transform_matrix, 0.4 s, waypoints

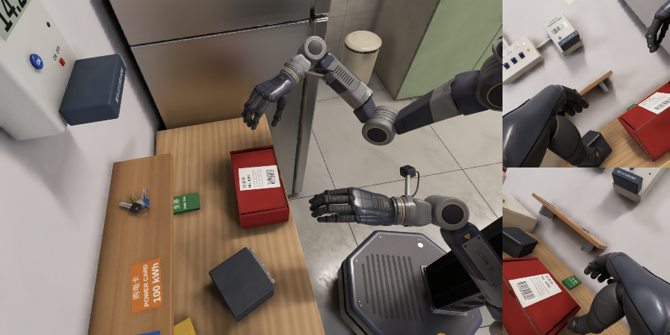R 603 -227 184, 31 44 -84, 60 60 53, 76, tips 15 1 124, 21 92 125, 4 92 125, -12 92 121, -27 90 109. L 441 22 164, 77 1 -64, -64 -2 -77, 70, tips 15 -4 124, 21 -89 126, 4 -89 125, -12 -89 121, -28 -91 108. Base. Camera 541 333 768, 11 -57 -81, -99 -10 -7
right matrix: -0.738 0.599 0.312 0.603 0.671 0.600 0.435 -0.227 0.073 0.531 -0.844 0.184; gripper: 0.076; thumb: 0.015 0.001 0.124; index: 0.021 0.092 0.125; middle: 0.004 0.092 0.125; ring: -0.012 0.092 0.121; little: -0.027 0.090 0.109
left matrix: 0.027 -0.640 0.768 0.441 -1.000 -0.024 0.015 0.022 0.009 -0.768 -0.640 0.164; gripper: 0.070; thumb: 0.015 -0.004 0.124; index: 0.021 -0.089 0.126; middle: 0.004 -0.089 0.125; ring: -0.012 -0.089 0.121; little: -0.028 -0.091 0.108
base: 0.000 0.000 0.000

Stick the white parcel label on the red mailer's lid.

done
